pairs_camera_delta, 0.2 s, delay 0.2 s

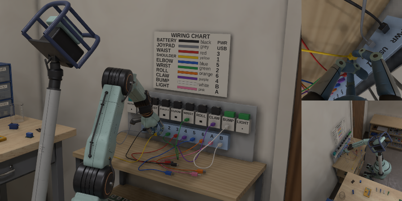R 26 172 1876, 27 72 64, 46 -68 57, 20, tips 0 28 101, 13 2 142, -13 2 142. Base. Camera 652, 1 -98 -22

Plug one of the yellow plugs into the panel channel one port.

position x=+3 y=-1 z=+4 rotation rx=+0.7 ry=+0.2 rz=-0.8 grip=-15 thumb thumb_x=+0 thumb_y=+0 thumb_z=+0 index index_x=-18 index_y=-1 index_z=-9 middle middle_x=+17 middle_y=-1 middle_z=-9 | base forward=+0 left=+0 turn_left=+0.0
